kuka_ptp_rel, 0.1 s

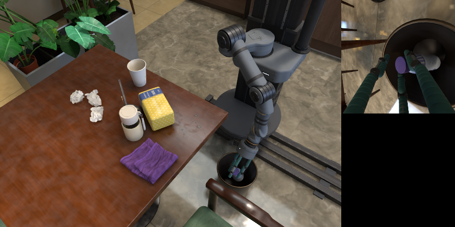R joints 32 -102 114 64 -112 40 16, 458 173 262, 56 -5 -82, -49 -83 -28, 49. Torso joints 509. Camera 1153 416 1626, -46 -45 -77, -64 77 -6

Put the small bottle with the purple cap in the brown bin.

PTP_REL {A1 -5.54, A2 4.40, A3 5.02, A4 -5.50, A5 2.27, A6 0.62, A7 -0.92}
GRIP(45.7)
